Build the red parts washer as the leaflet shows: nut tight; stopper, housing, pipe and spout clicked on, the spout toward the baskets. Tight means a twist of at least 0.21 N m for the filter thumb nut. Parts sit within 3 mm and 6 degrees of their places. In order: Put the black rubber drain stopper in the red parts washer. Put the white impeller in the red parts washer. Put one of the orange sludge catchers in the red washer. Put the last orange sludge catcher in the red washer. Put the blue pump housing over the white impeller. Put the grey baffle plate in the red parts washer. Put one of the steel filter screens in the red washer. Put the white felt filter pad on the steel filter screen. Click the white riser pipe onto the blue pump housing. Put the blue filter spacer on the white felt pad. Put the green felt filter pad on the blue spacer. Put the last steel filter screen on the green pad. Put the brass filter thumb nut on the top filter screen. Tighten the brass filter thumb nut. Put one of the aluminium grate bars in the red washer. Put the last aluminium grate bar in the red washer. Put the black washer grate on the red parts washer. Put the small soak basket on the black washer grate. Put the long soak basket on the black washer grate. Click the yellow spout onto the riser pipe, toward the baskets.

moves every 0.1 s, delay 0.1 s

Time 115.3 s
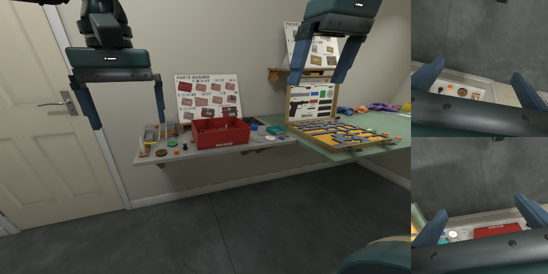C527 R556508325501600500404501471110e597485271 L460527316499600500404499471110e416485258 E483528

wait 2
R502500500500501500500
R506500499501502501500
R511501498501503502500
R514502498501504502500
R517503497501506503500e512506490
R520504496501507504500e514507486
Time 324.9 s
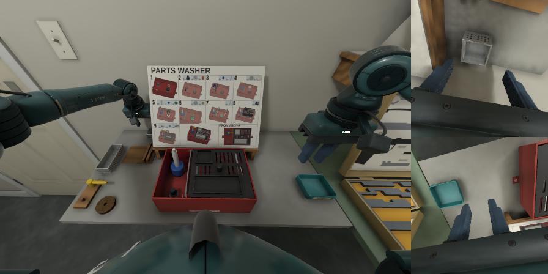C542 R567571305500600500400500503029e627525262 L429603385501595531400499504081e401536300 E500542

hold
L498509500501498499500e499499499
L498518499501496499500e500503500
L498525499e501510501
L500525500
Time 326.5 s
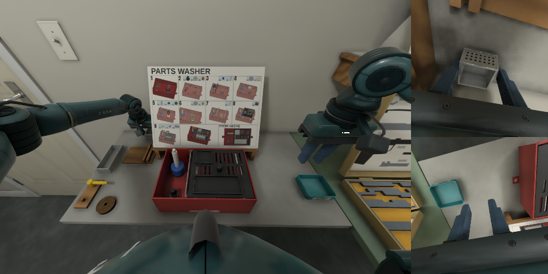C542 R567571305500600500400500503029e627525262 L429617385500595532400500500059e402541301 E500542

hold
hold
L501500500
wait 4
L500500500500500500460
L500500500500500500460
L500500500500500500460
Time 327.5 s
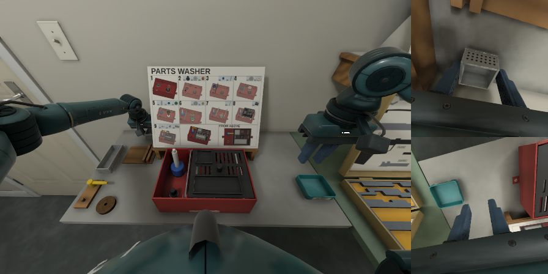C542 R567571305500600500400500503029e627525262 L429617385500595532400500500053e402541301 E500542

L500500500500500500490
L500495499500500500490
L498485496500500500490
L494476488
L489471476
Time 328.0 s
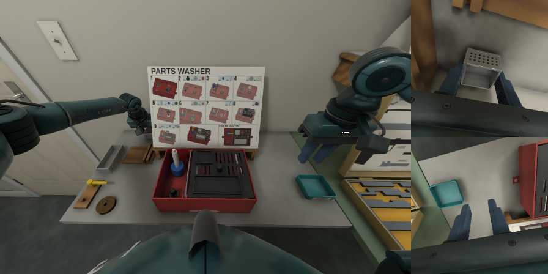C542 R567571305500600500400500503029e627525262 L429614384500595532400500500049e401540300 E500542

L486469465
L486469459
L492470455
L498471454
L506471454e479486471
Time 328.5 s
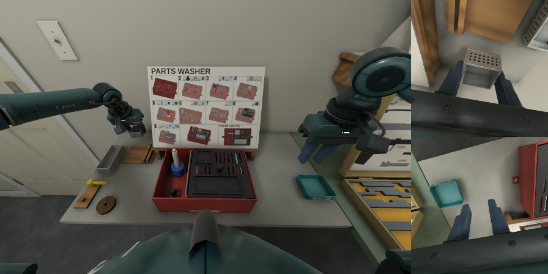C542 R567571305500600500400500503029e627525262 L423598367501595532400501500049e385531287 E500542

L513471456
L522472459499501500500
L529474462
L536476466
L541478471
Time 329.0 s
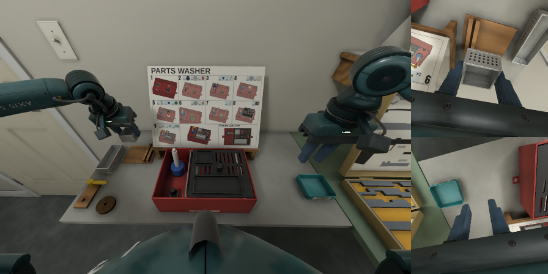C542 R567571305500600500400500503029e627525262 L431583345501595533400501501049e377525275 E500542

L546480476e518482518
L549483480e524480523
L552486484499501500500e530479527
L553489487
L554492491
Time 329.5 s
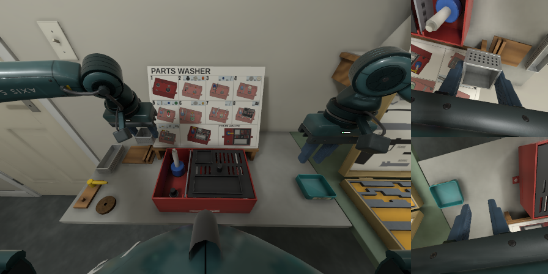C542 R567571305500600500400500503029e627525262 L455574333501595532400500501049e387516284 E500542

L555496493500500500500
L555501495
L554506496e548492524
L551514497500501499500
L544523499
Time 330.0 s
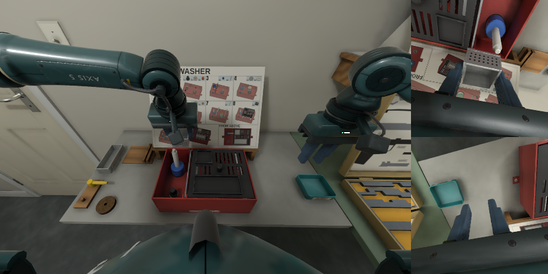C542 R567571305500600500400500503029e627525262 L483573329500595531400500501049e410510299 E500542

L532529500
L517529500
L506523501
L501515502
L500507502
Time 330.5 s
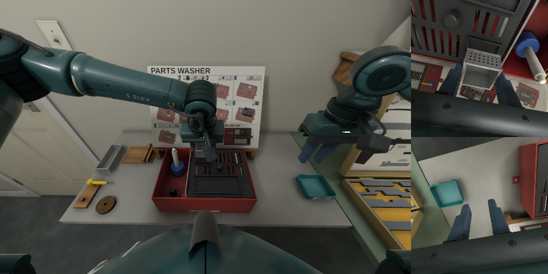C542 R567571305500600500400500503029e627525262 L497585329501595532400501502049e424515306 E500542

L500502501
hold
hold
L500502499
L501505498
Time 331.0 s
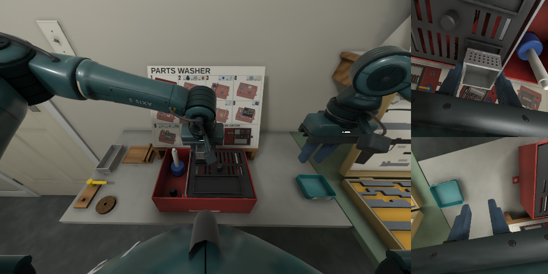C542 R567571305500600500400500503029e627525262 L497587329501595532400501502049e424516306 E500542

L501506498500501501500
L501506499
L500506500
L500506500
L500505500
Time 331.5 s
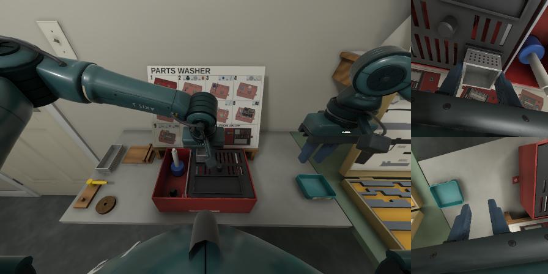C542 R567571305500600500400500503029e627525262 L498590329501595532400500503049e425517307 E500542

L500505500
hold
hold
hold
L499502500500500500517
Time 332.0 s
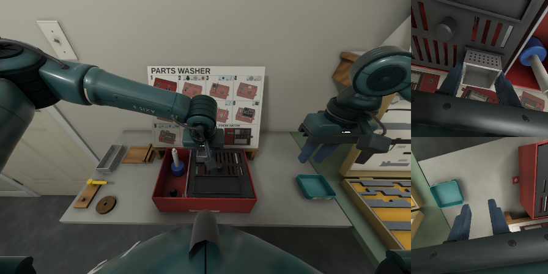C542 R567571305500600500400500503029e627525262 L498591329501595532400500503049e425518307 E500542

hold
hold
hold
L500492500
L500478500
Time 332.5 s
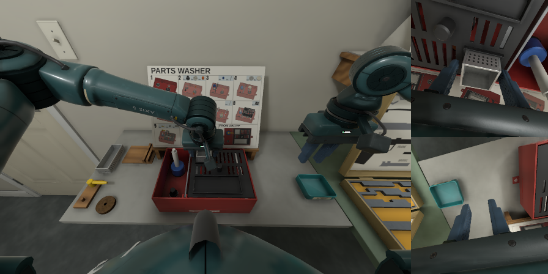C542 R567571305500600500400500503029e627525262 L498592329501595532400500503066e425518307 E500542

L493466500499500500500
R500500500 L480462502498500500500e478481487
L465467504496499500500e465485483
L454478505495499500500
L447488506495500500500
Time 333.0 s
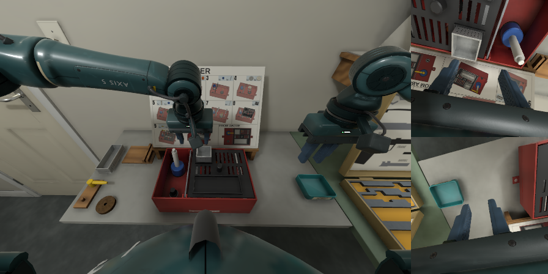C542 R567571305500600500400500503029e627525262 L488576330501596528400501502066e416511302 E500542

L445495506495500500500
L445499506495499501500
L445503506495499501500e462510475
L445505506495499500500e466510474
L445506507495499500500
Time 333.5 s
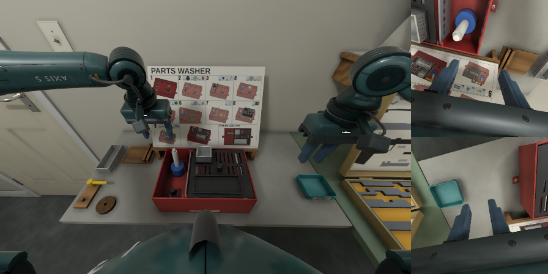C542 R567571305500600500400500503029e627525262 L459574333501598520400501501066e393515290 E500542

L445508507495500501500
L446510506495500501500
L447511506495499501500
L447513506495499500500
L447515506495499500500e486508481
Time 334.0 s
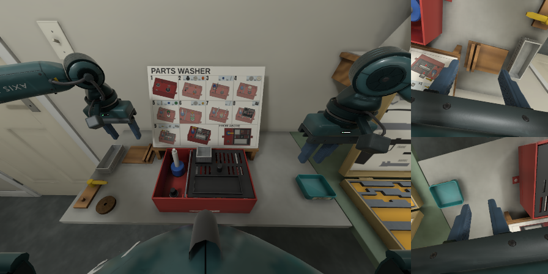C542 R567571305500600500400500503029e627525262 L431579337500599511400500500066e379523278 E500542

L447517506495499501500
L450519507496500501500
L451524506496500501500
L459526505497499500500
L472528503498499500500
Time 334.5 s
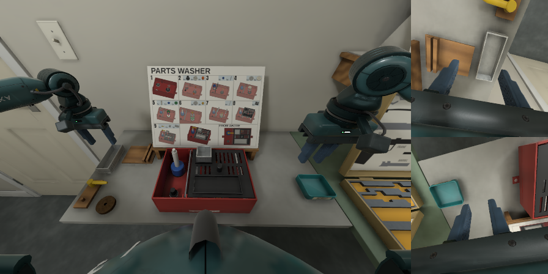C542 R567571305500600500400500503029e627525262 L404590340500600502400500500066e374528271 E500542

L485523502
L494512501
L499502501500500501500
hold
hold
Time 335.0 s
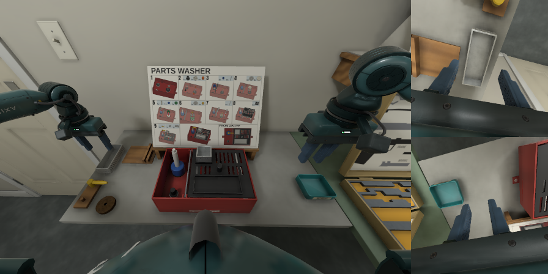C542 R567571305500600500400500503029e627525262 L399597340499600500400499499066e373531270 E500542

L501513500
L501526500
L501536500
L500537501
L500532501e503507506
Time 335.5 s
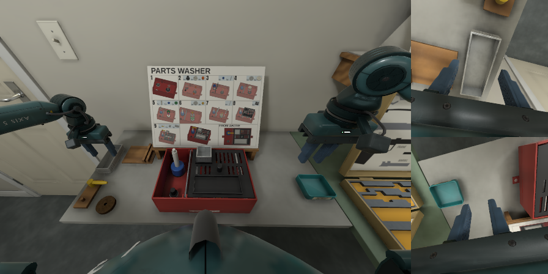C542 R567571305500600500400500503029e627525262 L399608340499600500400499500066e374534272 E500542

L500523500e503502505
L500512500e501502502
Le500502500
hold
hold
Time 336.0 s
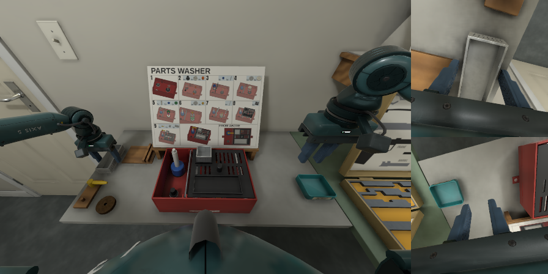C542 R567571305500600500400500503029e627525262 L399616340499600500400499500066e375536274 E500542

L501499500500500499460
L500500500500500499460
L500500500500500500460
L500500500500500500460
L500500500500500500490
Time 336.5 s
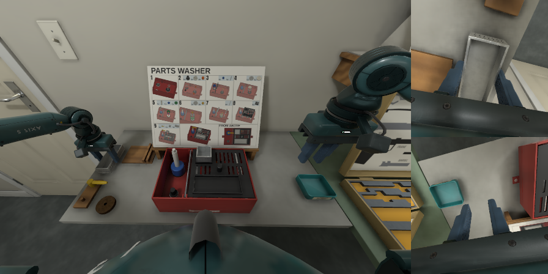C542 R567571305500600500400500503029e627525262 L399616340500600500400500500050e375536274 E500542

L500500500500500500490
L500498500500500500490
L502489498500499500500
L505478496500497500500
L514468489500493500500
L524464482500489500500
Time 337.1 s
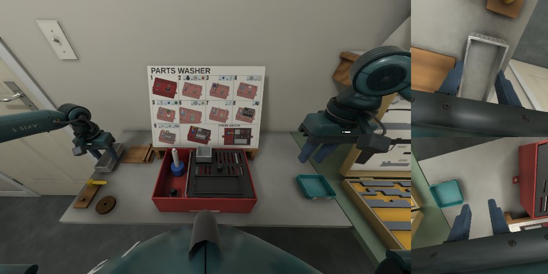C542 R567571305500600500400500503029e627525262 L400612340500600500400500498049e374535272 E500542

L534466477499486500500
L540469474499483500500
L543473474499482500500e502488501
L546475474499481500500
L547478475499480500500
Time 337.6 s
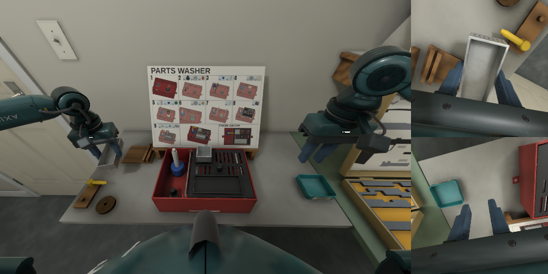C542 R567571305500600500400500503029e627525262 L417595328499600501404500472049e372530269 E500542

L548480475499480499500
L549481476500481499500
L550482477500480500500e518482522
L551484480500480500500e523479526
L552485481499480499500e528479528
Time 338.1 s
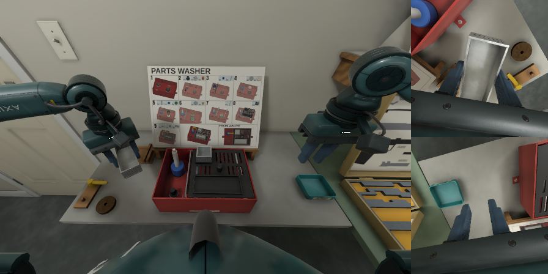C542 R567571305500600500400500503029e627525262 L442584316499600501420500440049e378523277 E500542

L552487482499480499500e532480529
L553488483500480500500e537480530
L553489485500480500500e542481529
L553490487500480499500e545480525
L554493489500480499500e548480522
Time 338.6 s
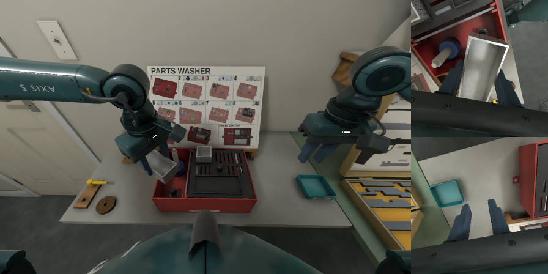C542 R567571305500600500400500503029e627525262 L469578307499600501446500416049e397512292 E500542

L554495490500480499500
L554498492500480499500
L553502494500480500500
L551510497500481500500
L546518499500483499500
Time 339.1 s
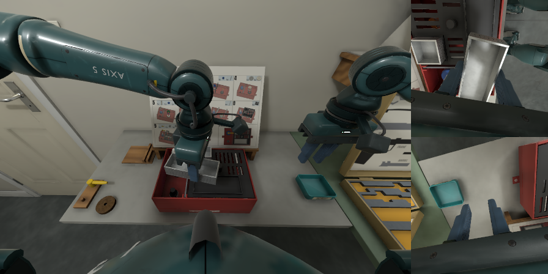C542 R567571305500600500400500503029e627525262 L497576302499600500479500402049e424504302 E500542

L532524501500488499500
L516525502501494499500
L505520502
L501512501500499500500
L499505500
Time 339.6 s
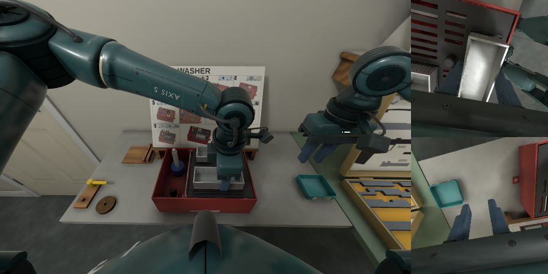C542 R567571305500600500400500503029e627525262 L511586301500600501497501400049e440508306 E500542

L499501500500500500500
hold
hold
L501501500500500501500
L501503500500499503500
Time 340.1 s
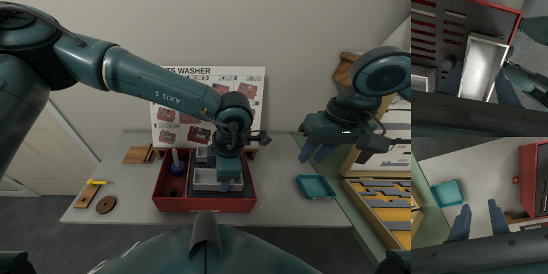C542 R567571305500600500400500503029e627525262 L511588301500600500497500400049e440509306 E500542

L501504500e508497499
L500505500
L500505500
L500506500
L500506501
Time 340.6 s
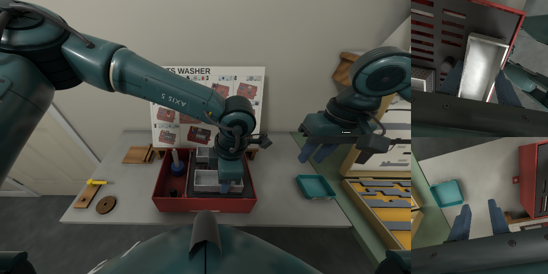C542 R567571305500600500400500503029e627525262 L511590301497600500498500400049e442509306 E500542

L500505500
L500503500
hold
L499502500500500501500
hold
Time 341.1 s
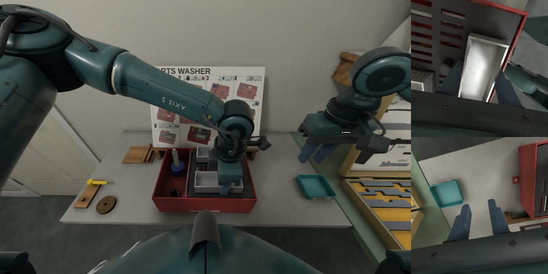C542 R567571305500600500400500503029e627525262 L511591302498600501498501400049e442510306 E500542

L499501500
L499496500
L499490500
L500486500
L501487500
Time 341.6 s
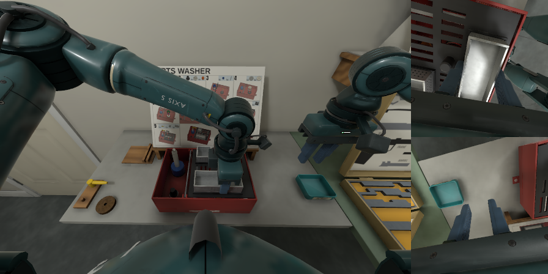C542 R567571305500600500400500503029e627525262 L511590301497600501498501400049e442509306 E500542

L501494500
L500501500
hold
L500502500
hold
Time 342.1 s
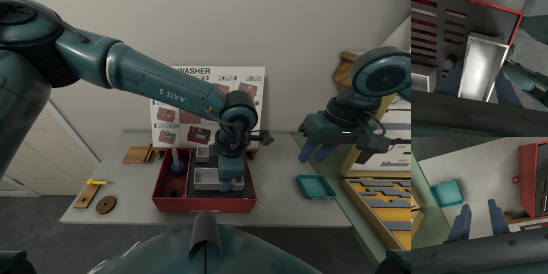C542 R567571305500600500400500503029e627525262 L511587302497600501498501400049e442508305 E500542

hold
L499503499
L499505499500501500500
L499506500
L500506500
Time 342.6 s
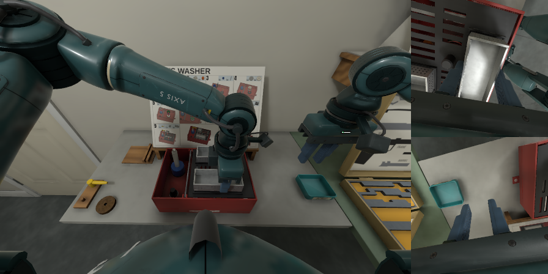C542 R567571305500600500400500503029e627525262 L511589301497600501498501400049e442508306 E500542

L500506500
L500506500
L500505500
L500505500
hold
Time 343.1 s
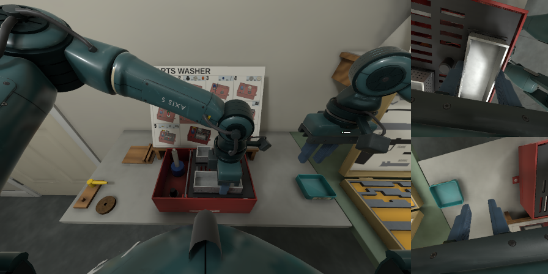C542 R567571305500600500400500503029e627525262 L511591301498600501497501400049e442510306 E500542

hold
L500497500
L500492500
L500487499
L500487499
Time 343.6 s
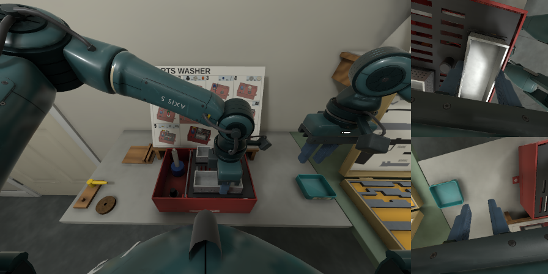C542 R567571305500600500400500503029e627525262 L511590301497600501497501400049e442509306 E500542

L500494500
L500501501
L500503500
hold
hold
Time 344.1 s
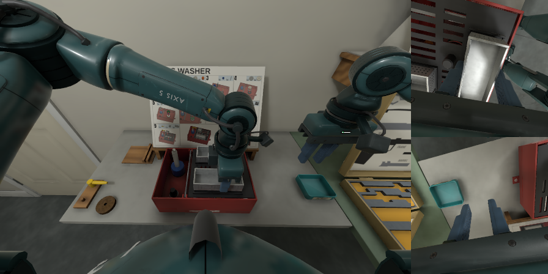C542 R567571305500600500400500503029e627525262 L511588301497600501497501400049e442508305 E500542

hold
L499503501501500502500
L499505501501499503500
L499506501
L500505500
